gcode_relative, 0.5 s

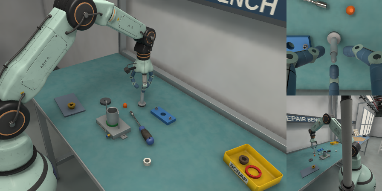R 567 39 967, 0 0 -100, 54 84 0, 36, tips 0 -27 146, 22 13 145, -22 13 145. Base. Camera -123 -710 1591, 57 61 -55, 74 -67 3

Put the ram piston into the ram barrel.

G91 G1 X-0.1 Y-0.2 Z-15.0 A0.0 B0.0 C0.0 S35.1
M100 (thumb) 0.0 0.6 1.0
M100 (index) -0.7 0.1 0.4
M100 (middle) 0.0 -0.1 0.4
